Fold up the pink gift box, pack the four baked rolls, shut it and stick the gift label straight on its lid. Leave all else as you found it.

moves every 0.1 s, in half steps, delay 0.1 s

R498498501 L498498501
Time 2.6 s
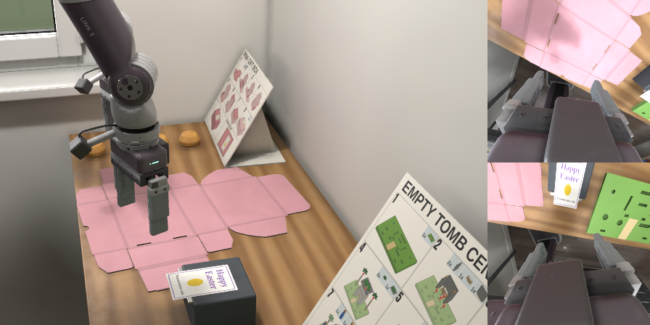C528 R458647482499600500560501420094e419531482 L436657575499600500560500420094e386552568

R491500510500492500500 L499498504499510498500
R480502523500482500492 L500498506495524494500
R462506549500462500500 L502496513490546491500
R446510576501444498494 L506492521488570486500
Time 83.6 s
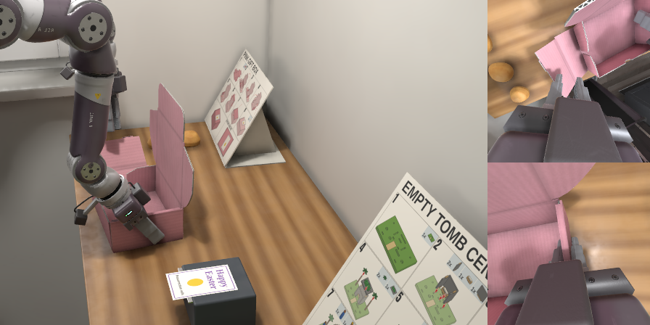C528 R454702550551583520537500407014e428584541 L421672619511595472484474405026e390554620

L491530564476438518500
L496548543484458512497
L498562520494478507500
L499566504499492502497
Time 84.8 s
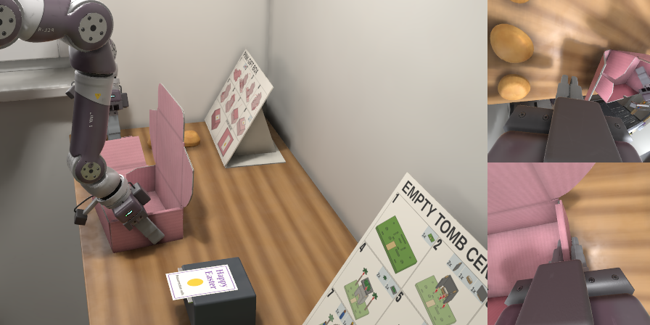C528 R454702550551584520537500407014e428584541 L420690634515591460534458416006e390575637

R499520496505500491507 L502498494501500498494
R501518496 L510492480
R501516498 L519486464501502498507
R501514498 L520472456
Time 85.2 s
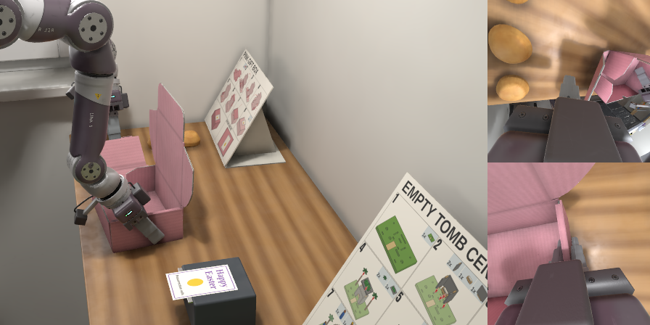C528 R454702550551583521538500407014e428584540 L421690633516590461534457416000e390574636

R501512498 L518460455497500497512
R501510498 L517454457493500496500
L517456457490500497516
L517464457490500497500
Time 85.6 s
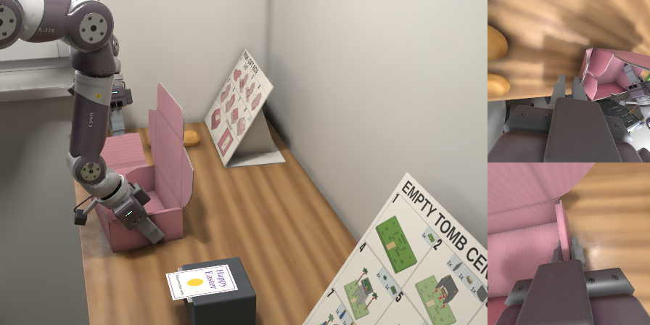C528 R454702550551583521538500407014e428584541 L425683624517590459533455417016e392568630

L516474453490500497516
L516482453
L519486451496500499512
L518494453
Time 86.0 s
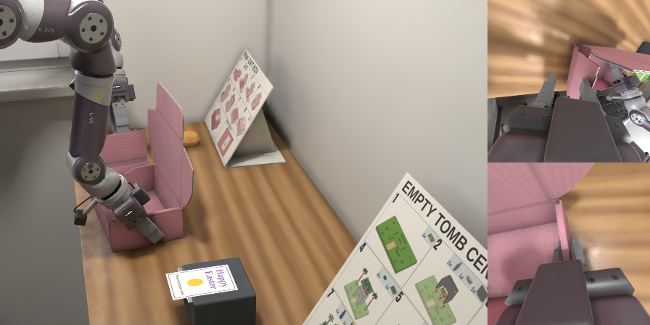C528 R454702550551583521538500408014e428584541 L428677615519587454532451419048e393564625

L518502455500502500504
L515508458504502501500
L514512460506500502500
L513518462508500502500
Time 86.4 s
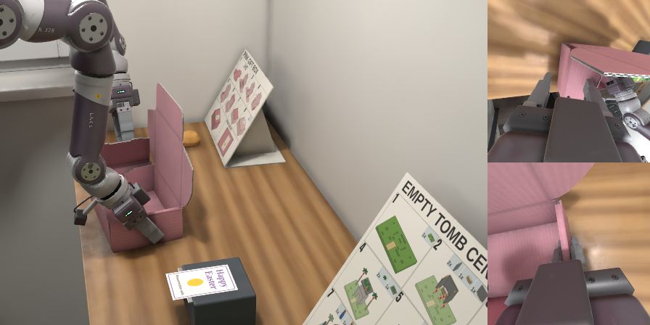C528 R454702550551583521538500408014e428584541 L432677606518587455532451419064e397563619

L515524463510500503500
L513530462510500503500
L513532464509500505496
L509532469511500505500
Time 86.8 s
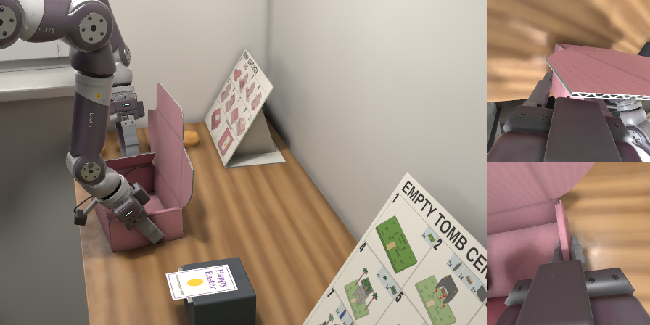C528 R454702550551583521538500408014e428584541 L435682599517590460533457416063e401565612

L509530476513500504500
L505526483515500507500
L501522490517500507493
L499522498521500508500
